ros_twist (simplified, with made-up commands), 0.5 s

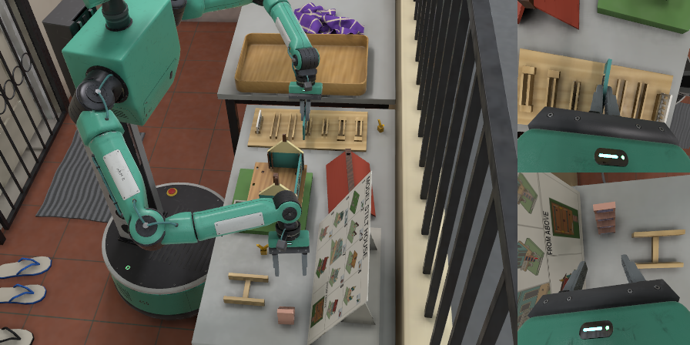R 693 -387 92, 12 -34 -93, -95 -32 0, 66. L 544 229 96, 6 -35 -93, -98 -20 1, 5. Base. Camera 1069 -1310 1595, -29 61 -74, 94 34 -8

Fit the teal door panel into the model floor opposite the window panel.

right_twist: {linear: {x: 0.000, y: 0.000, z: 0.000}, angular: {x: 0.00, y: 0.00, z: 0.00}}
right_gripper: {position: 0.066}
left_twist: {linear: {x: -0.111, y: -0.156, z: 0.099}, angular: {x: 0.00, y: 0.00, z: 0.00}}
left_gripper: {position: 0.000}
cmd_vel: {linear: {x: 0.000, y: 0.000}, angular: {z: 0.000}}
